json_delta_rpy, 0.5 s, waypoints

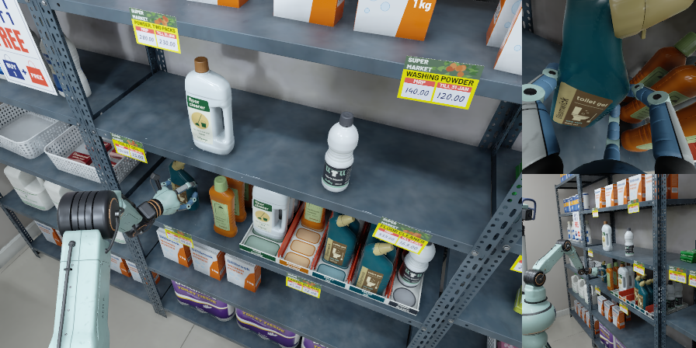R 691 231 134, 95 -16 -26, -16 -99 0, 74, tips 0 -78 145, 19 20 148, -18 22 148. Base. Camera -40 -375 1071, 66 30 -69, 41 -91 0

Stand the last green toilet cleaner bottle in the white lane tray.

{"arm": {"position": {"x": -95.4, "y": -132.8, "z": 7.8}, "rotation": {"roll": -0.1, "pitch": 0.0, "yaw": 0.4}, "grip": 0.42, "thumb": {"thumb_x": 0.0, "thumb_y": 31.8, "thumb_z": 5.0}, "index": {"index_x": -6.5, "index_y": -22.2, "index_z": -6.7}, "middle": {"middle_x": 7.6, "middle_y": -23.3, "middle_z": -6.8}}}
